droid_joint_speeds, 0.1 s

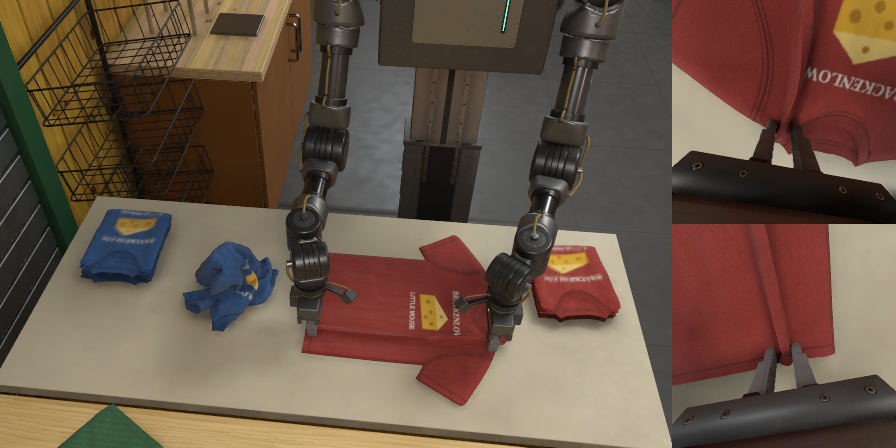R joints 19 3 3 67 -22 -85 -73, 524 -276 14, 0 0 -100, 100 1 0, 22. L joints 22 -4 -16 62 -21 -83 -53, 520 118 14, 1 0 -100, -100 -1 -1, 22. Torso joints 938. Base. Camera 1431 -111 1205, -72 -9 -69, -12 99 0

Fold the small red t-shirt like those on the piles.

[0.00, -0.01, 0.02, 0.04, -0.01, -0.03, 0.00, 0.81, 0.00, 0.00, 0.00, 0.00, 0.00, 0.00, 0.00, 0.81, 0.000, 0.000, 0.000, 0.00]
